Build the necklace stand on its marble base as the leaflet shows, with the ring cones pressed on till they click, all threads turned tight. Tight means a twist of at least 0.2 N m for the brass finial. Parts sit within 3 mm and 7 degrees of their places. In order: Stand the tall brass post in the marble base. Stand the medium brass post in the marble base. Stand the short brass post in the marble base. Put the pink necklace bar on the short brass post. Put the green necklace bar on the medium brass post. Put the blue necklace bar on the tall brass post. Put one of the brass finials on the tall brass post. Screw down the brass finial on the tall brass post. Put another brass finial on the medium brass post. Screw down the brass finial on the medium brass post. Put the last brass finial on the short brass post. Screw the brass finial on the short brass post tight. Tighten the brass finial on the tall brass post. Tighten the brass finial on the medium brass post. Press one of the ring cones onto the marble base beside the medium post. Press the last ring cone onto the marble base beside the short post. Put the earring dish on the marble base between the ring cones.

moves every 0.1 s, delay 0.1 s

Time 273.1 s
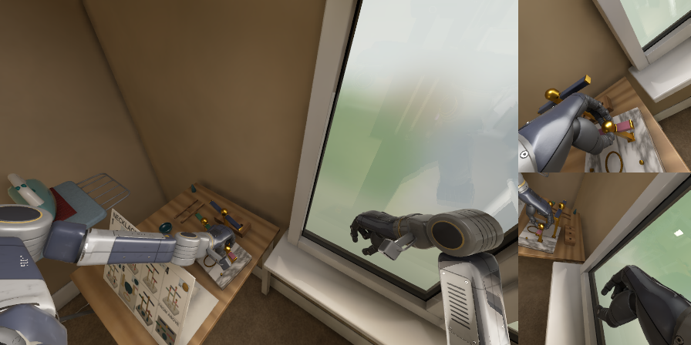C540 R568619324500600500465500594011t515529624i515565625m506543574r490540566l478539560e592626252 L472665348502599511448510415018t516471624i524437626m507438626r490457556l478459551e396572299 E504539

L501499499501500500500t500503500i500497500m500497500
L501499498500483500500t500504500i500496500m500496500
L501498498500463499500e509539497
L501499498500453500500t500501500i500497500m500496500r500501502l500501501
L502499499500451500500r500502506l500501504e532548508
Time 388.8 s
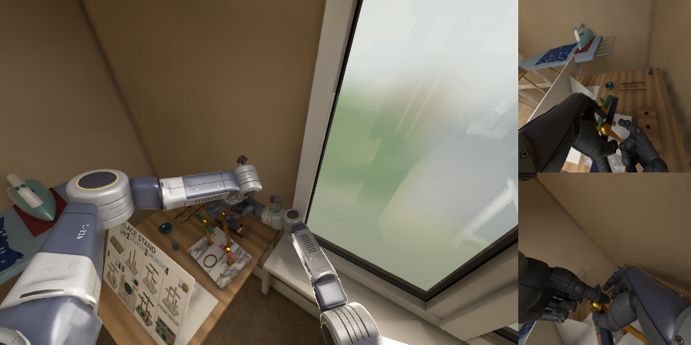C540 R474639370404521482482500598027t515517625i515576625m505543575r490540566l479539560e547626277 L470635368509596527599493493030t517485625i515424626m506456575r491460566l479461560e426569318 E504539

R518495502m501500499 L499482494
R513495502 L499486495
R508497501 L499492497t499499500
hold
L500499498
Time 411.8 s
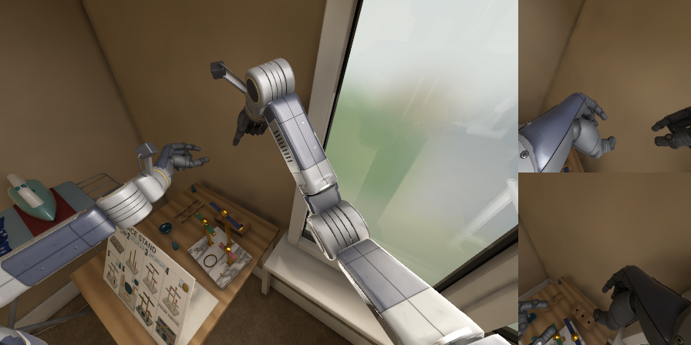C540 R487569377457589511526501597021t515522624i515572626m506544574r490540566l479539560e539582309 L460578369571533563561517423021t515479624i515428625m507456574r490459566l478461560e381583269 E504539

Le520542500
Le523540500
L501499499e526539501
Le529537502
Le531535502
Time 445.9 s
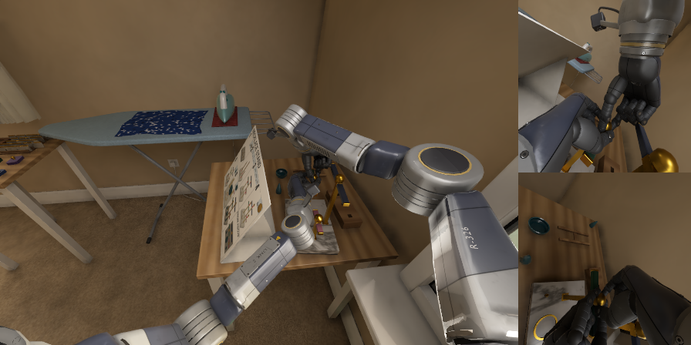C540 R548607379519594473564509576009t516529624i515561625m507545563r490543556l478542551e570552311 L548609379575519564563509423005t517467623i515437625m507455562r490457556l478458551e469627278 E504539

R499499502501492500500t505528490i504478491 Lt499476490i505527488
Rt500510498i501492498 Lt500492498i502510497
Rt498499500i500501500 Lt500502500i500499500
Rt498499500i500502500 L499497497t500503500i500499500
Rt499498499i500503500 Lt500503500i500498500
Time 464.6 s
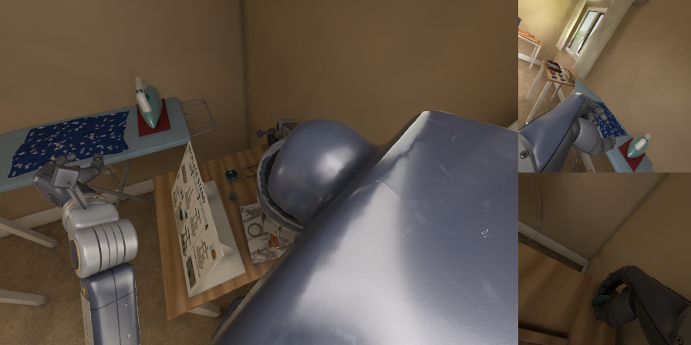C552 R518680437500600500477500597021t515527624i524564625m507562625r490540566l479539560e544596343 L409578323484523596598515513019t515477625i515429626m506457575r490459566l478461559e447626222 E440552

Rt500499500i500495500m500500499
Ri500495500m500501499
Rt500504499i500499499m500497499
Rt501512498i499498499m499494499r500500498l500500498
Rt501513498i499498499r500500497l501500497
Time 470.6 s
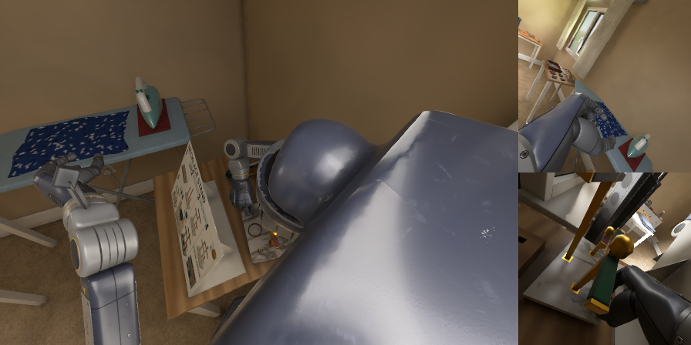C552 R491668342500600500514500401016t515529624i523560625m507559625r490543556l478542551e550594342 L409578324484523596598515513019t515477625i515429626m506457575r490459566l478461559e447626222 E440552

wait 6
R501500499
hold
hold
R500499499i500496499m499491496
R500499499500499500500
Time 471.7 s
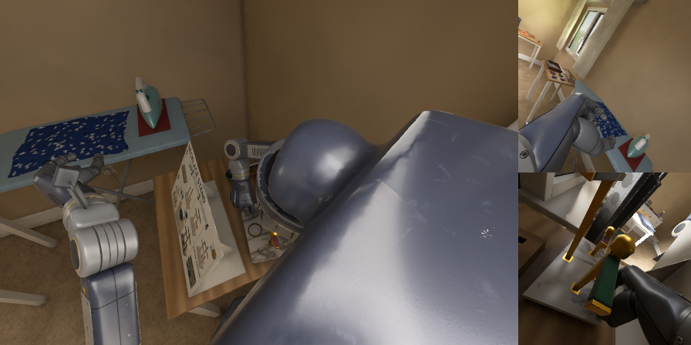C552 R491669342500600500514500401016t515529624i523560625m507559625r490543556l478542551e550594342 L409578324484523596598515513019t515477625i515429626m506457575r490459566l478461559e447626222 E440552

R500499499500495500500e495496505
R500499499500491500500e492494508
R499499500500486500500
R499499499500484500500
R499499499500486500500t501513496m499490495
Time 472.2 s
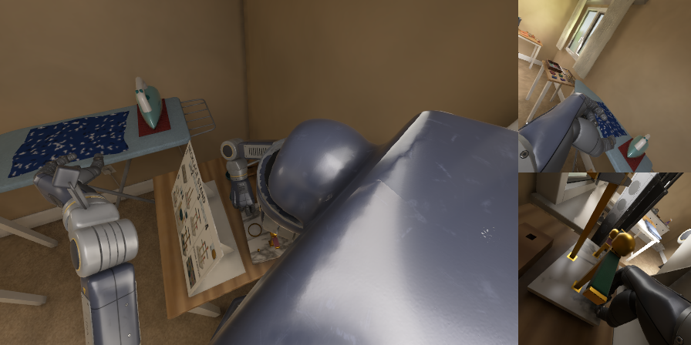C552 R491668342500600500527500404016t515529624i524559625m506559625r490543556l478542551e547593344 L409578324484523596598515513019t515477625i515429626m506457575r490459566l478461559e447626222 E440552

R500499499500490500500
R500499499500494500500i499495498
Rt501514496
Rm500490495
hold
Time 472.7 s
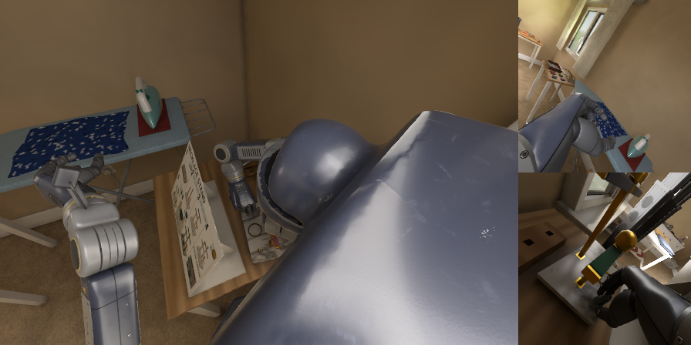C552 R490668342500600500543500409015t515529624i524559625m506559625r490543556l478542551e543592347 L409578324484523596598515513019t515477625i515429626m506457575r490459566l478461559e447626222 E440552

Rt501515496
Rm500489495
hold
Rt501516495i499495498
Rm499489494
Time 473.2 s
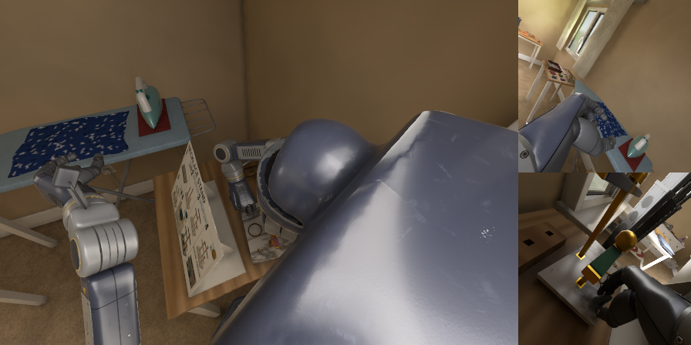C552 R491668342500600500542500409015t515529624i524559625m506559625r490543556l478542551e543592347 L409578324484523596598515513019t515477625i515429626m506457575r490459566l478461559e447626222 E440552

hold
Rt501519494i498493498m499487493
R501501497t501523492i498491497m499485492
R501502495
R501502495t501524492
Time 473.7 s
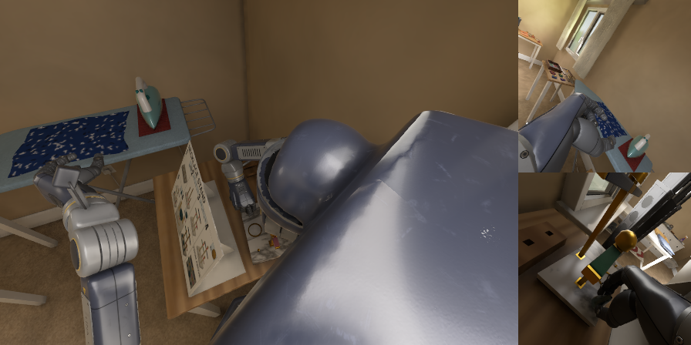C552 R491669342500600500542500409015t515529624i524559625m507559625r490543556l478542551e543592346 L409578324484523596598515513019t515477625i515429626m506457575r490459566l478461559e447626222 E440552

R501502497
R500502499
R500503499t502520494i499493498m499486493
R500504499t501517495i499495498m499487493
R500504499
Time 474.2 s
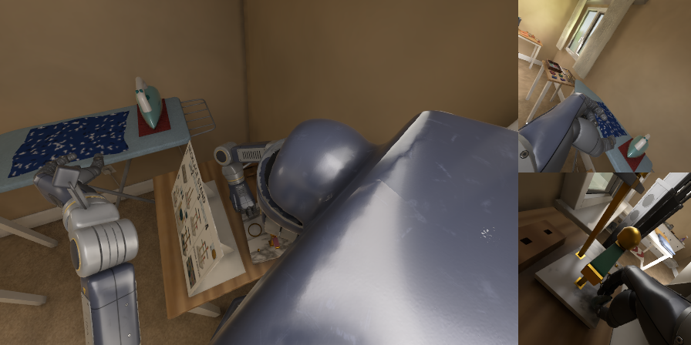C552 R491670341500600500542500409015t515529624i524559625m507559625r490543556l478542551e543593346 L409578324484523596598515513019t515477625i515429626m506457575r490459566l478461559e447626222 E440552

R500504498
R500504498t502517495
R500505499
R500506499t501519494m498487493
R500508499t501521493i498493498m498486493
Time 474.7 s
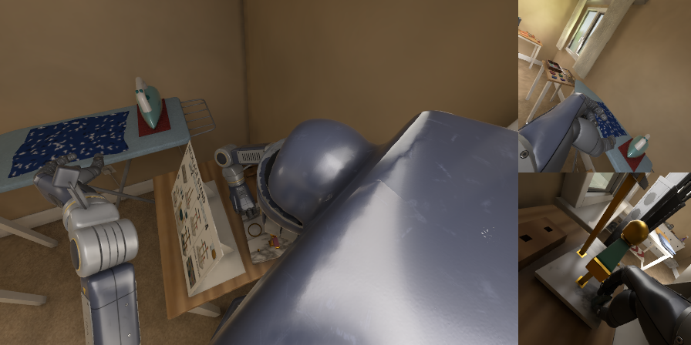C552 R491673341500600500542499409015t516529624i524559625m507559625r490543556l478542551e543594346 L409578324484523596598515513019t515477625i515429626m506457575r490459566l478461559e447626222 E440552

R500510499t502524492i498492498m498485492
R499511499t502526491i498489496m499488495
R499512499
R499513498
R499512499
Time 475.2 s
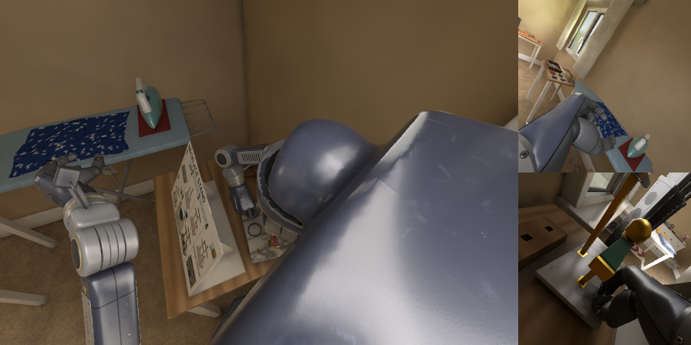C552 R491673342500600500542500409015t516529624i524558625m506559624r490543556l478542551e542594346 L409578324484523596598515513019t515477625i515429626m506457575r490459566l478461559e447626223 E440552

R500509499
R500506499
R500504498
R500502498
hold
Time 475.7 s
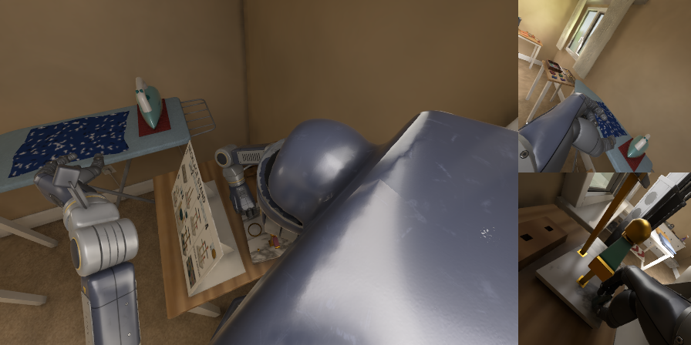C552 R491673342500600500542500409015t516529624i524559625m506559625r490543556l478542551e543594346 L409578324484523596598515513019t515477625i515429626m506457575r490459566l478461559e447626223 E440552

hold
R499502498
R499502498500499500500
hold
Rt501521493i498490497m500489495
R500501498t501516496i498493498m500491497
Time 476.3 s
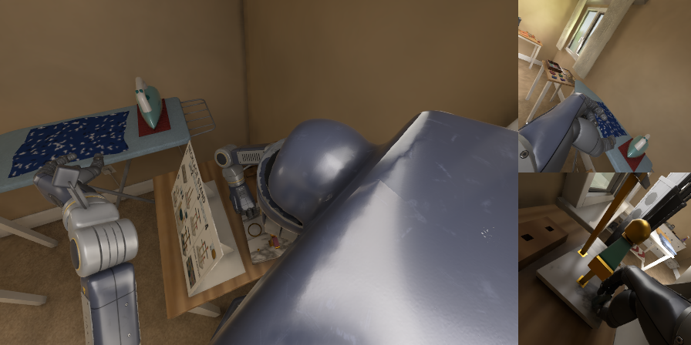C552 R491673342500600500543500410015t516529624i524559625m506559625r490543556l478542551e542594346 L409578324484523596598515513019t515477625i515429626m506457575r490459566l478461559e447626222 E440552

R500499498t500512497i498495498m500493497e500497502
R500498498t500510498i499496499m499494498
R500496498t500508498i499497499m499496498
R499495498t500507498l500500501
R500494498t499505498i499498499m500497498r500499501
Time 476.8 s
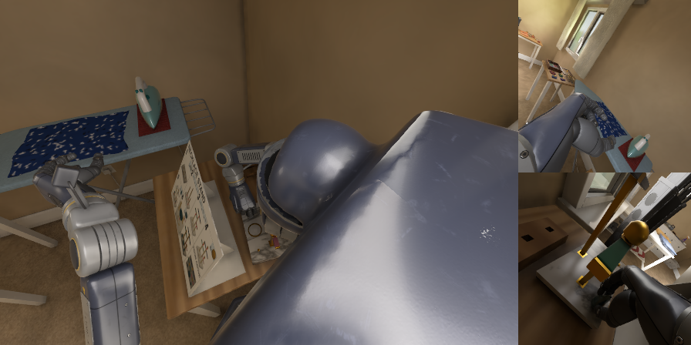C552 R491672341500600500543500410016t516528624i524560625m506559626r490543556l478542551e543593346 L409578324484523596598515513019t515477625i515429626m506457575r490459566l478461559e447626222 E440552

Rt499504499i500498499m500498499r500499502l501499502
R500497499r500499502l501499502
Rt500503500r500499502l501499502
Ri500499500r500499502l501500502
Rt500502500r500499502
Ri500498500l500500502
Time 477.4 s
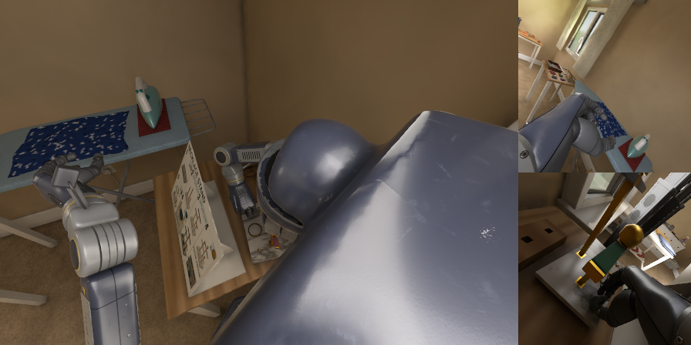C552 R491671341500600500543500410014t515529624i524560625m506557624r490541560l479540554e543593346 L409578324484523596598515513019t515477625i515429626m506457575r490459566l478461559e447626222 E440552

Rm500499500r500500501
Rr500500501
hold
Rt500501500i500499500
Rt500499500i500501500m500501500r500500499
Rt500498500i500503500m500503500
Rt500496500i500504500m500504500
Rt500495500i500506500m500506500
Rt500495500i500508500m500510500r500500502l500500501
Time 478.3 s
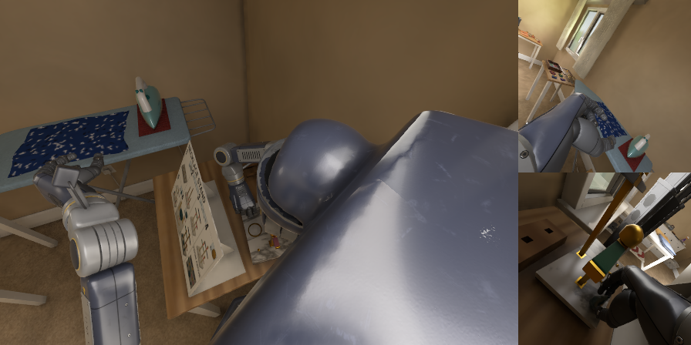C552 R491671341500600500543500410021t515526624i524563626m506560625r490541561l478540556e543593346 L409578324484523596598515513019t515477625i515429626m506457575r490459566l478461559e447626222 E440552

Rt500498500r500499503l500500502
Rm500505501r500499503
Rr500500502l500500502
Rr500500502
Rm500501500r500500502
Rl501499501
hold
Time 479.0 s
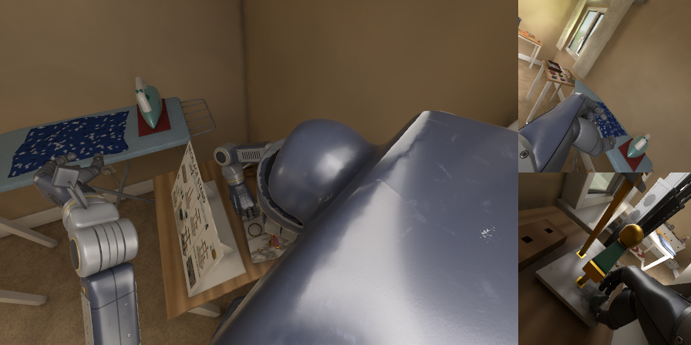C552 R491671341500600500543500410032t515523624i524570626m506570625r490540566l478540559e543593346 L409578324484523596598515513019t515477625i515429626m506457575r490459566l478461559e447626222 E440552

hold
R501487498
R500475499500501501500
R498468504501503503500
R495470511500506504500t500496500i499504500m500503500
R484484523500508504500t500495500i499505500m500505500e492492507
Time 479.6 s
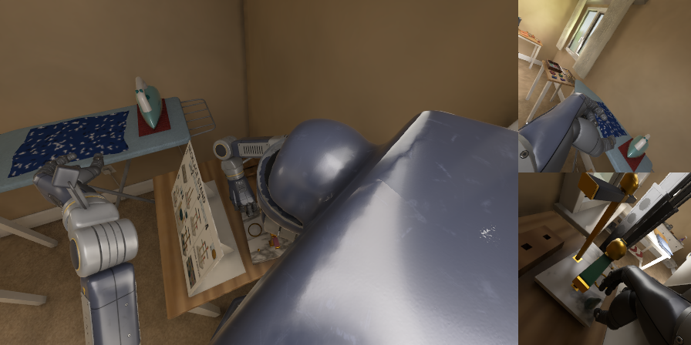C552 R490664341499600500542500409032t515523624i524570626m506571625r490540566l479539559e546590346 L409578324484523596598515513019t515477625i515429626m506457575r490459566l478461559e447626222 E440552

R472501534500510502500e473497513
R465511537500508499500i500502500e456501515
R466515534500505496500e448503513
R475517523500503496500e456504507
R486517512e471505502
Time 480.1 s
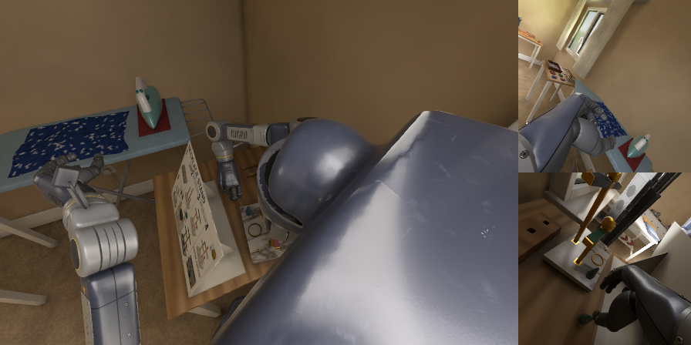C552 R478661357497600500529501404042t515518624i523575626m506576626r490540566l479539559e530588352 L409578324484523596598515513019t515477625i515429626m506457575r490459566l478461559e447626222 E440552

R495510505501501499500
R500503501
hold
R500500499
hold
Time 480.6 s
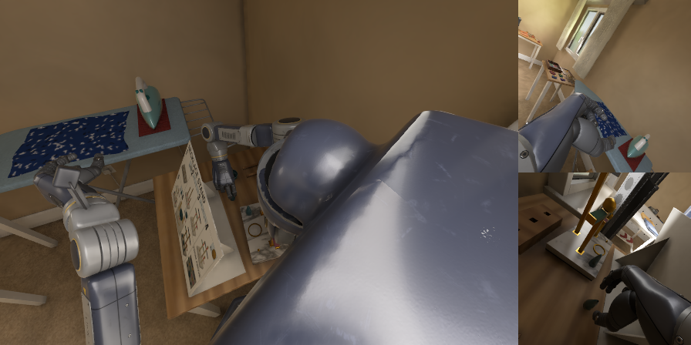C552 R472667363500600500526500403042t515518624i523575626m506576626r490540566l479539559e522590353 L409578324484523596598515513019t515477625i515429626m506457575r490459566l478461559e447626222 E440552

hold
hold
hold
R500507499
R500515499
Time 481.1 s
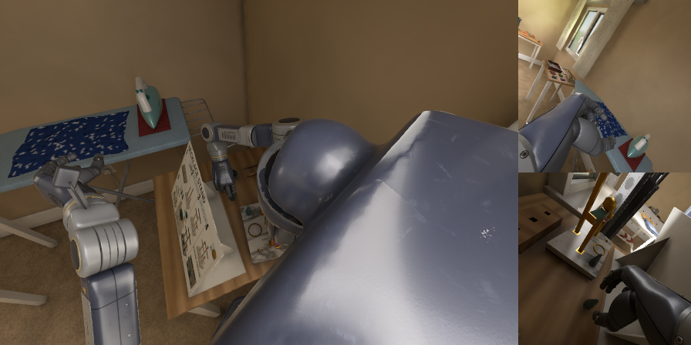C552 R472668363500600500526500403042t515518624i523575626m506576626r490540566l479539559e522590353 L409578324484523596598515513019t515477625i515429626m506457575r490459566l478461559e447626222 E440552

R499520499
R499521499
R500519499
R500515499
R501508499
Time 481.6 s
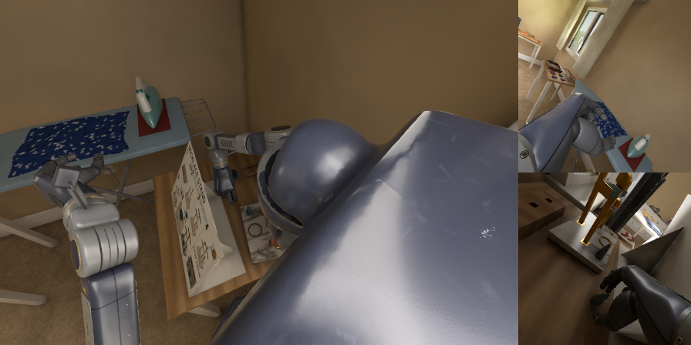C552 R472679363500600500526500403042t515518624i523575626m506576626r490540566l479539559e518594351 L409578324484523596598515513019t515477625i515429626m506457575r490459566l478461559e448626222 E440552

hold
R501499499
Rt500505500i500495500m500495500
Rt500506500
Ri500494500m500495500
Rt500505500i500494500m500495500
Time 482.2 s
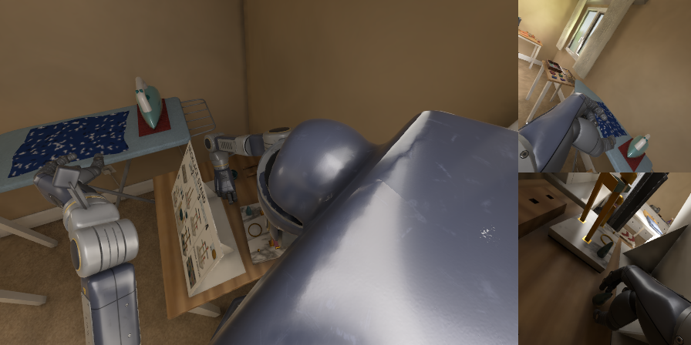C552 R472680363500600500526500403037t515521624i523573626m506573626r490540566l479539559e517595350 L409578324484523596598515513019t515477625i515429626m506457575r490459566l478461559e448626222 E440552

Rt500504500i500494500m500495500
Rt500504500i500494500m500495500
Rt500505500i500494500m500495500
Rt500505500i500494500m500495500
Rt500500499i500498500m500494500
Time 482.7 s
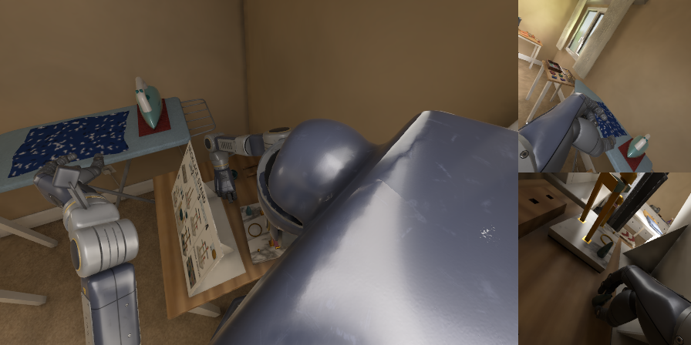C552 R472680363500600500526500403022t515528625i524564626m506565626r490540566l479539559e517595350 L409578324484523596598515513019t515477625i515429626m506457575r490459566l478461559e448626222 E440552

Rt500500499m500494499
Rt501507499i499495499m500499499
Rt501515497i499493498m500498498r500500498l500500498
Rt501517496i499493498m500497498r500500497
Ri499492497m500495498r500500497l501500497
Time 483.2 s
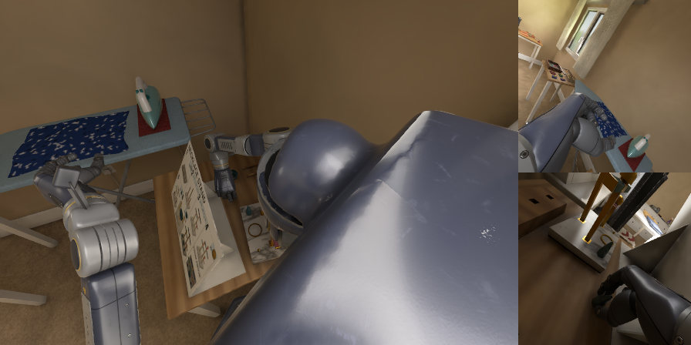C552 R472680363500600500526500403017t515529625i524561626m506561625r490540566l479539559e517595350 L409578324484523596598515513019t515477625i515429626m506457575r490459566l478461559e448626222 E440552

Rt502514496m500494497r500500497
Rr500500497l501501498
Rt503515496i498491497r500500497l500500498
Rr500500497l500500498
R500495498l500500498e498494501 L500495498e500496501
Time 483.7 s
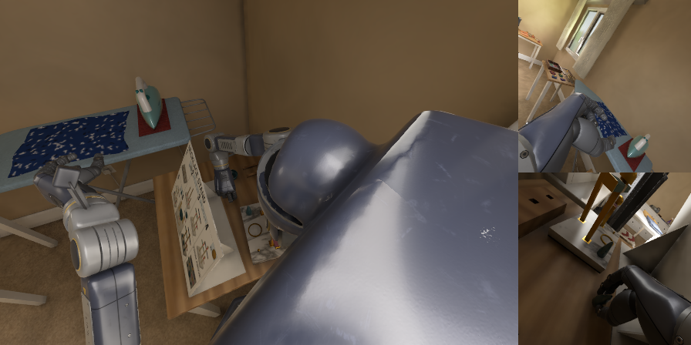C552 R472680363500600500526500403016t514530624i524560626m506561625r490540560l479540555e517595350 L409578324484523596598515513019t515477625i515429626m506457575r490459566l478461559e448626222 E440552

R500488498t503516495m500493497r500501497l500501498e498486501 L500488498e500488501
R500480499l500501498e498480501 L501480499e499481501
R500474499e500478501 L501475498e498477503
R501473499t502517495i498490497r500501499l500501499e501478501 L501474498e498477504
R501476499e500479500 L500477498e499479502
